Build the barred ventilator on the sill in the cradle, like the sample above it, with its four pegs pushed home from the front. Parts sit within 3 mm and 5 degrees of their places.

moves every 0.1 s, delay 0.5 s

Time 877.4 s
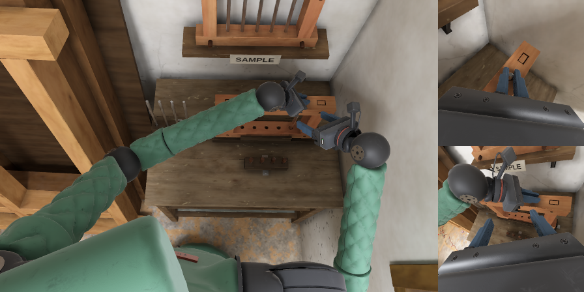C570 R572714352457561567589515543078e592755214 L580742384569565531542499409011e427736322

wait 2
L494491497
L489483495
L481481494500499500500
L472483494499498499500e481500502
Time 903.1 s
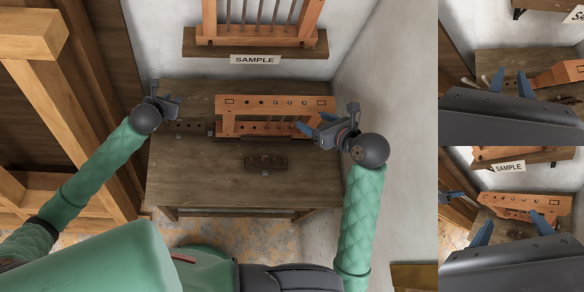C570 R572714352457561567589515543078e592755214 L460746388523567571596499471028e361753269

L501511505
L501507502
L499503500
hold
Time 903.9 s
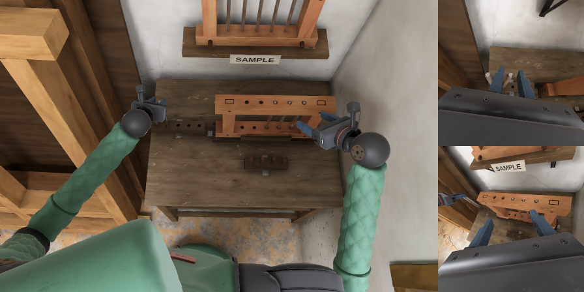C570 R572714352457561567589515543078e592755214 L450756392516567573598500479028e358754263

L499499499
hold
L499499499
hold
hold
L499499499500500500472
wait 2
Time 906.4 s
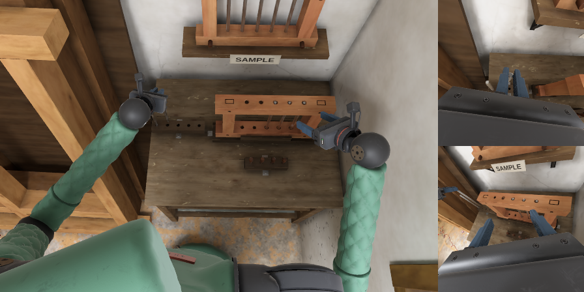C570 R572714352457561567589515543078e592755214 L455736392516566573597502476011e363752277

L538462502502508502500
L539460502502509502500
L539461501501509502500e530481539
L540460500500509501500e532479539
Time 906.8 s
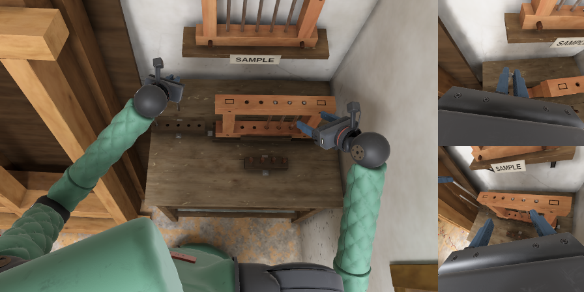C570 R572714352457561567589515543078e592755214 L473719394519564574594509468011e376749294

L540464497499510500500
L542465494499510499500
L546467491498510498500
L547473489497510497500
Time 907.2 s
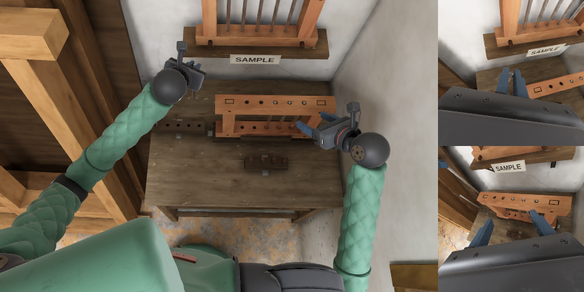C570 R572714352457561567589515543078e592755214 L491703395526564573590513457011e390743310

L549478487497510497500
L548482486497508496500
L544487486497507496500
L536493488497506497500
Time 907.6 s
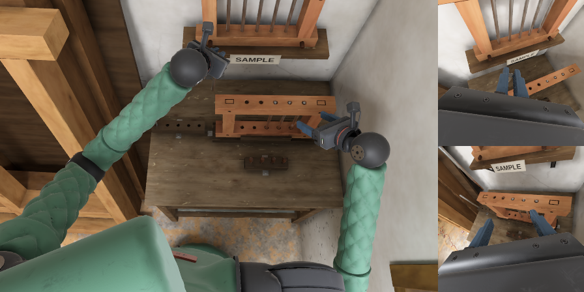C570 R572714352457561567589515543078e592755214 L510688394536565567582511444011e406735323

L525499491498504498500
L514503493499502498500
L505506496
L500506498
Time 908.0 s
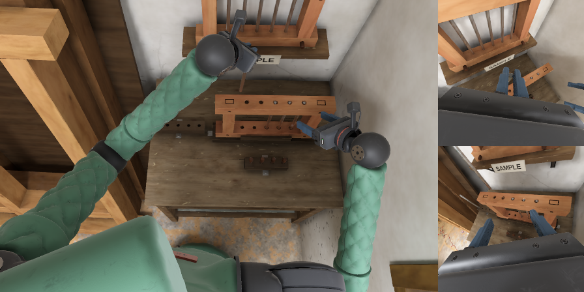C570 R572714352457561567589515543078e592755214 L532680389548567557574504433011e423731327

hold
hold
hold
L499501498499501500500
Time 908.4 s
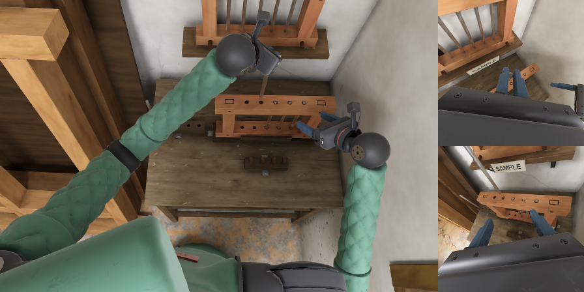C570 R572714352457561567589515543078e592755214 L542680385552567553571500430011e428732325

L499503498
L498504498
L498504498
L498506498
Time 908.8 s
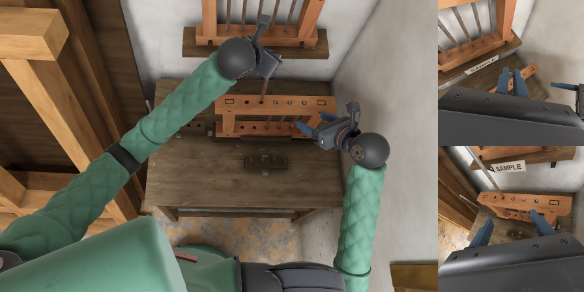C570 R572714352457561567589515543078e591755214 L542682386552567553571500430011e428732325

L498507498
L498510498
L499514498500500500500
L499523499
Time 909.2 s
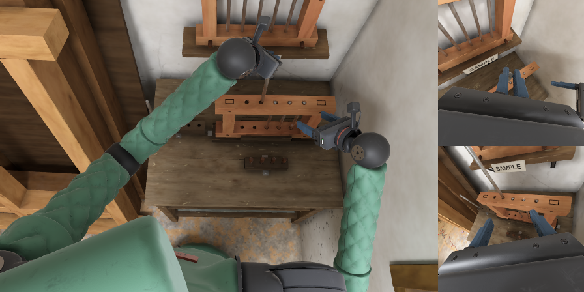C570 R572714352457561567589515543078e592755214 L542684385553567552570499429011e427733324

L498532499
L498539498500500500500
L498543498
L499545498
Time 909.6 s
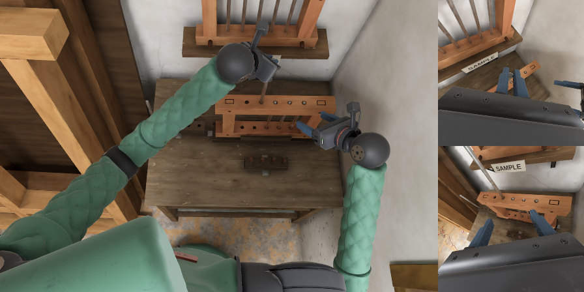C570 R572714352457561567589515543078e592755214 L542689385553567552570499429011e425736321

L499544498
L499544498
L499544499
L498537498
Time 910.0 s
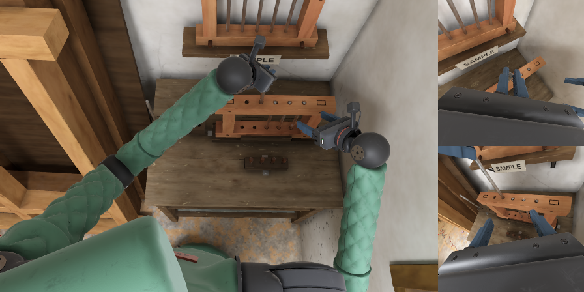C570 R572714352457561567589515543078e592755214 L542705385553567552570499429011e420743313

L498531498
L498523498
L499516498e498501498
L499510499
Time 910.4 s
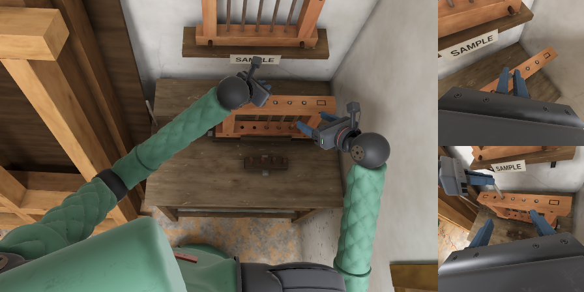C570 R572714352457561567589515543078e592755214 L542725385553568552570499429011e414749304

L499508499
L498504498
hold
hold
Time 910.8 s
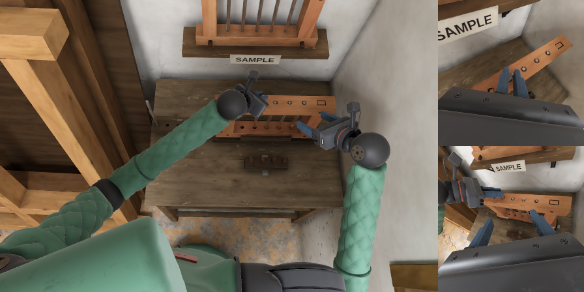C570 R572714352457561567589515543078e592755214 L542739385553568552570499429011e412752300

hold
hold
hold
L499497499
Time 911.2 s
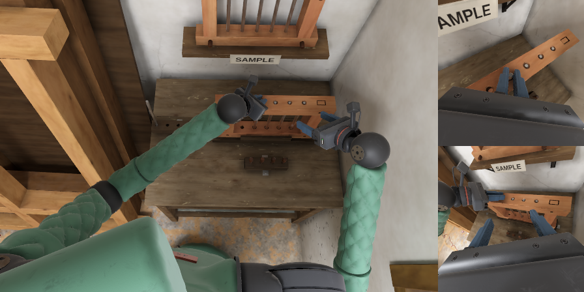C570 R572714352457561567589515543078e592755214 L542742385553568552570499429011e411752299

hold
hold
hold
L498498499500500500517
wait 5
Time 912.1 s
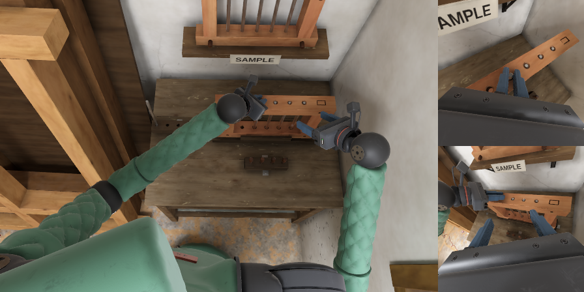C570 R572714352457561567589515543078e592755214 L542742385553568552570499429011e411752299

hold
hold
L496491495
L492484492
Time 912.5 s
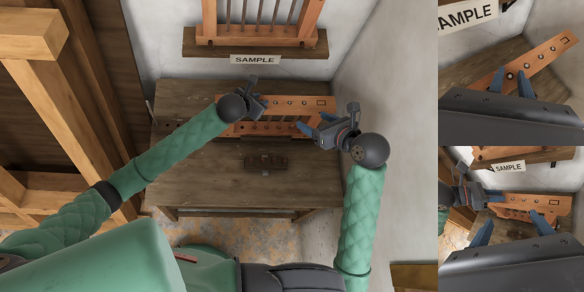C570 R572714352457561567589515543078e592755214 L542742385553568551570499429028e411752299

L485482492500499500500
L479485493500498499500
L467489495500497499500
L455493498500495499500
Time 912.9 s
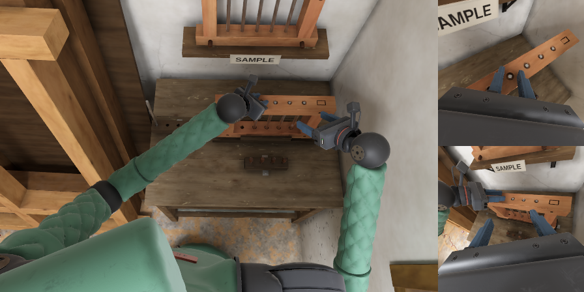C570 R572714352457561567589515543078e592755214 L541741384552568551570499429028e411752299

L447497500500493499500
L447499501500493499500
L446501502500493499500
L446503502500492499500
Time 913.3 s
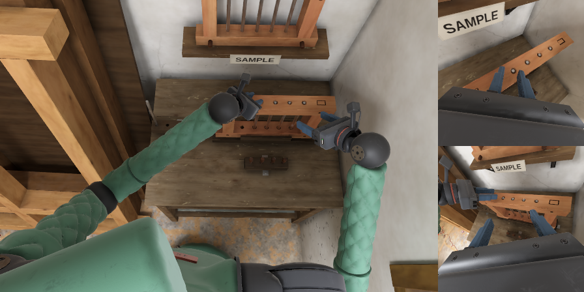C570 R572714352457561567589515543078e592755214 L532735382552567553572499431028e404753297

L446504502500492499500e465499482
L446505503500492499500e465498483
L444507504500491500500e467498480
L445508503500490501500e470498479
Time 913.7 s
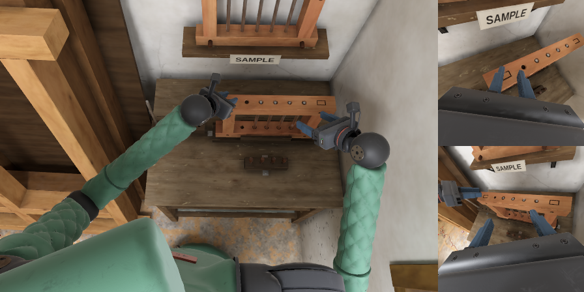C570 R572714352457561567589515543078e592755214 L508735383547567558579497439028e388754290

L445509502500490501500
L446509501500490501500
L444510502500489501500
L445511501501488501500
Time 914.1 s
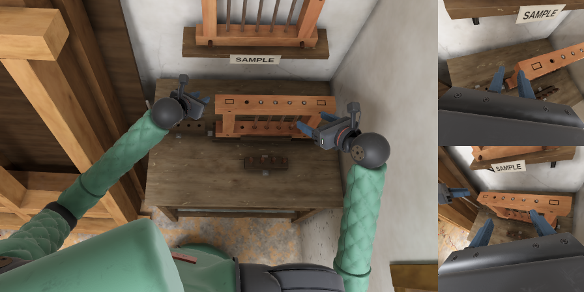C570 R572714352457561567589515543078e592755214 L485737385540566563586496449028e372754280

L448512501501488501500
L450514502501488502500
L464515504501492502500
L477516505500495501500
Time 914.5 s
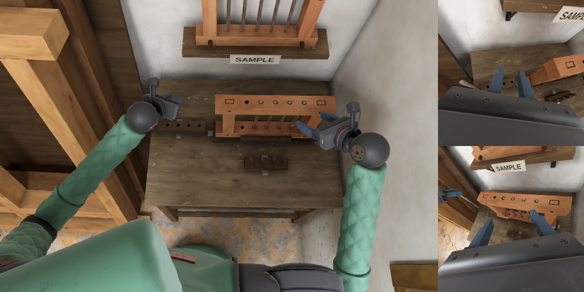C570 R572714352457561567589515543078e592755214 L461742387529567568593497463028e359753269

L490516507500497500500
L498515507
L501511505
L501506503
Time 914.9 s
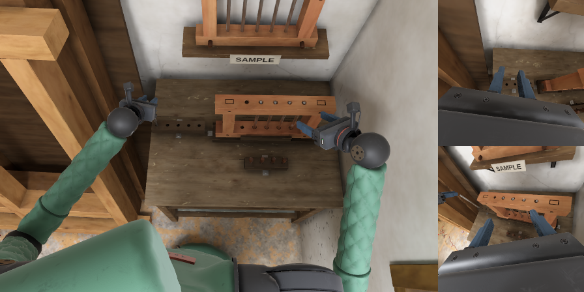C570 R572714352457561567589515543078e592755214 L441749388516567573598500478028e352752259

hold
L499500499
hold
hold
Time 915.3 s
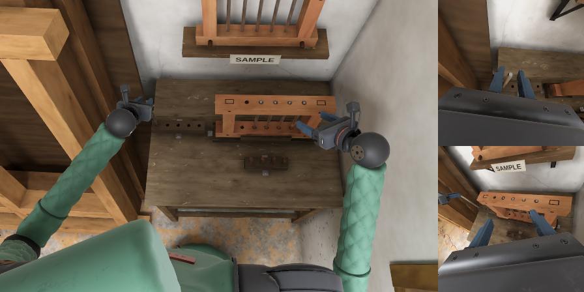C570 R572714352457561567589515543078e592755214 L438755392514567573598500481028e353753258

hold
hold
hold
L499499499
hold
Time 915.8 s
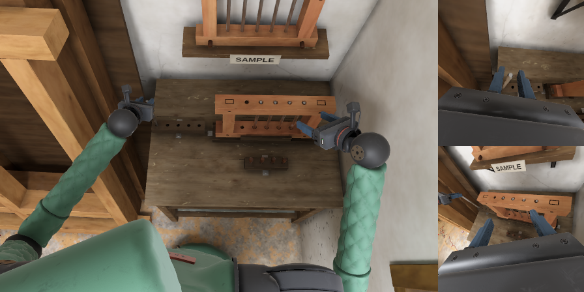C570 R572714352457561567589515543078e592755214 L439756392514567573598500481028e353753258

hold
L499499499500500500472
hold
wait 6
L500491499e498498507
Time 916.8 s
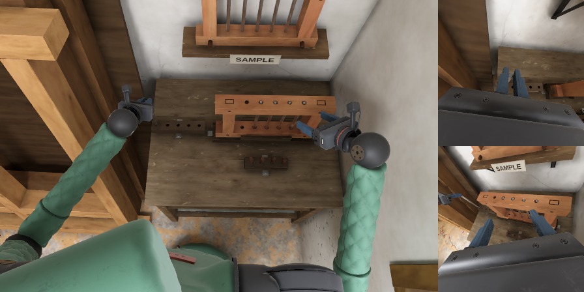C570 R572714352457561567589515543078e592755214 L439756392514567573598500481011e353753258

L500483499
L499474499
L501466499501500500500
L507460499501501501500
L516457499501502501500
L526456500501504501500
L534458499501505502500
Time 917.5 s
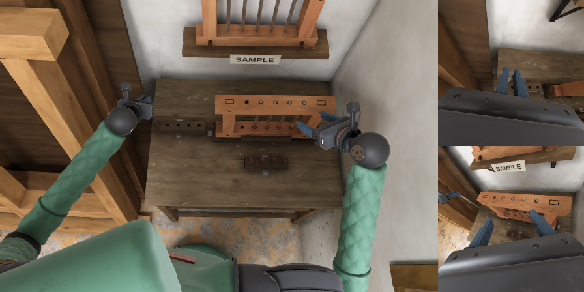C570 R572714352457561567589515543078e592755214 L439750392514567573598500481011e352752261

L538461499501505502500e524496539
L540461500502506502500e526495541
L541462500502507502500e528494541
L539463499501507501500
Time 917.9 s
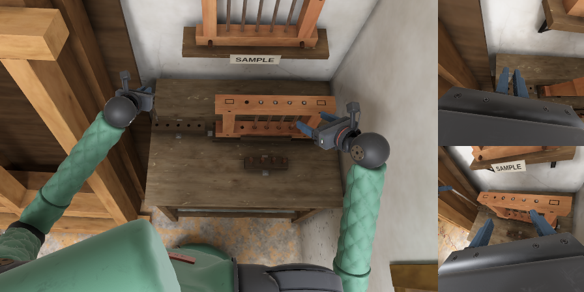C570 R572714352457561567589515543078e592755214 L446733392515567573597502478011e357751272

L538461499501507501500
L537459498501508501500
L536460498500508501500
L538459498500509500500
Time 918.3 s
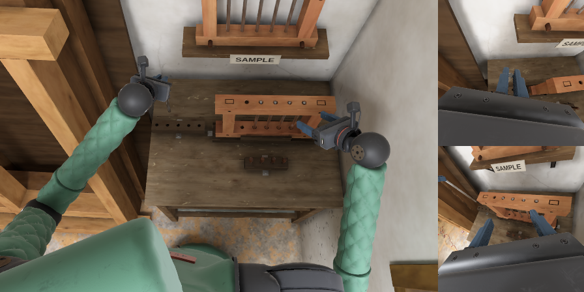C570 R572714352457561567589515543078e592755214 L463717392519566572595506469011e369749289

L539461497500509500500
L541463496499509499500
L544469494499509498500
L548474493499509498500
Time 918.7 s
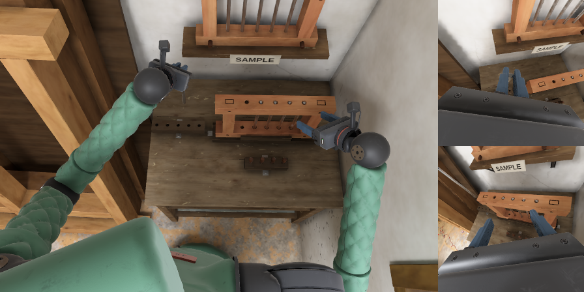C570 R572714352457561567589515543078e592755214 L480700392526567570591508459011e382744306

L550479492499509498500
L550484492499509497500
L544491492499508497500
L536495493499507497500
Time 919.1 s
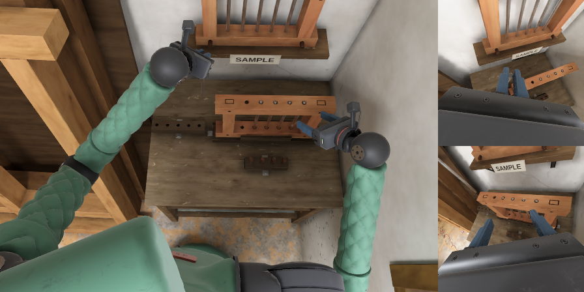C570 R572714352457561567589515543078e592755214 L499685390536567565584506447011e399737319

L524500494499505498500
L514504496
L505506497
L500506498
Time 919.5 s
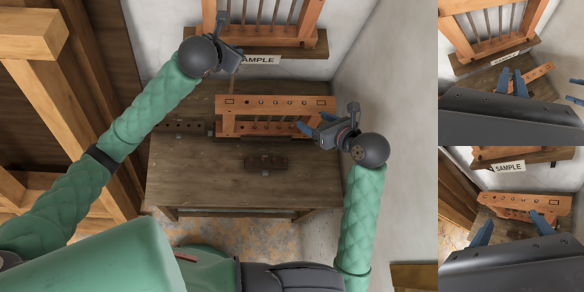C570 R572714352457561567589515543078e592755214 L521679387546567558577502436011e415733325

hold
hold
hold
hold
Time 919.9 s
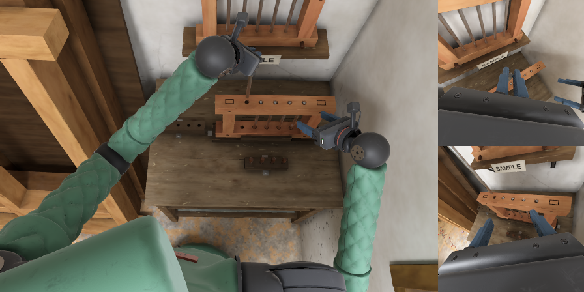C570 R572714352457561567589515543078e592755214 L529681386550567555574500433011e420734324

hold
L498498498
hold
hold
hold
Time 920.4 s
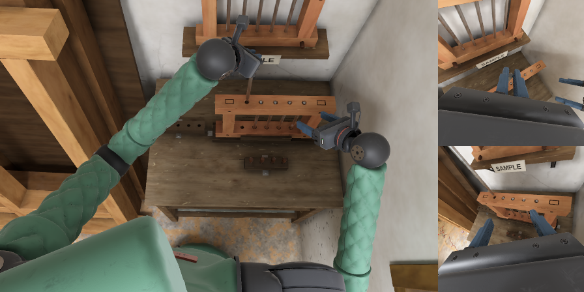C570 R572714352457561567589515543078e592755214 L529682386550567555574500433011e419734324

L499500498499501500500
L499502498
L498503499
L498504499
L498506498499500500500
L498508498
L499511499
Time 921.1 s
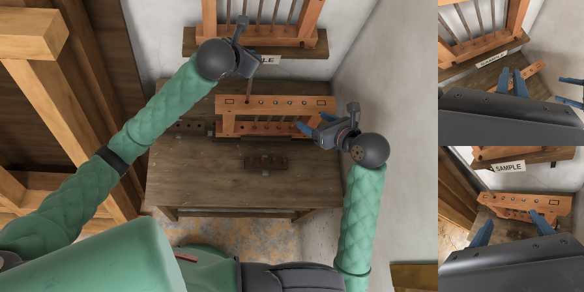C570 R572714352457561567589515543078e592755214 L529683385550568554573500432011e419735323

L499516498
L499524498
L498532498
L498539498
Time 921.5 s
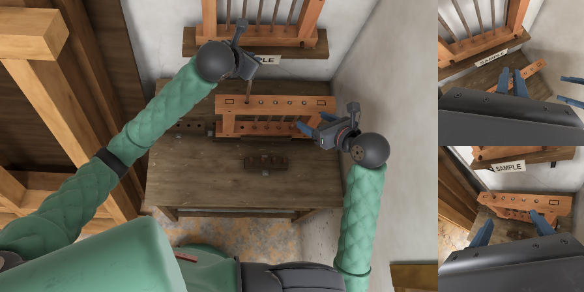C570 R572714352457561567589515543078e592755214 L529686385550568553573499432011e418736322

L498542498
L499544498
L499545498
L499543499
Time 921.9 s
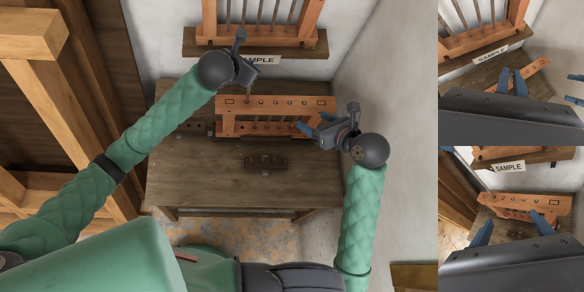C570 R572714352457561567589515543078e592755214 L529698385550568553573499432011e414741316

L499542498
L498539498
L498531499e492505490
L499522498
